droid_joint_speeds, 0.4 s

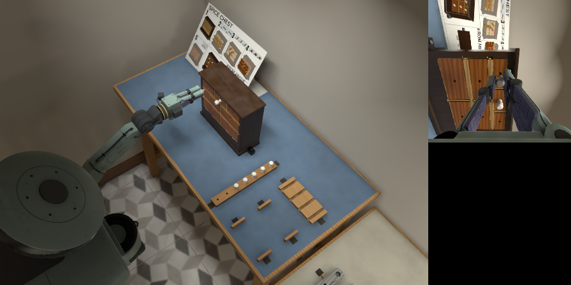R joints -102 68 70 108 -76 -25 92, 763 379 215, 100 0 0, 0 0 100, 15. Torso joints 598. Base. Camera 217 -504 1339, 34 47 -82, 81 -58 0

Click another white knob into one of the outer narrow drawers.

[0.11, 0.02, -0.02, -0.09, 0.05, 0.01, -0.03, 1.00, 0.000, 0.000, 0.000, 0.000]
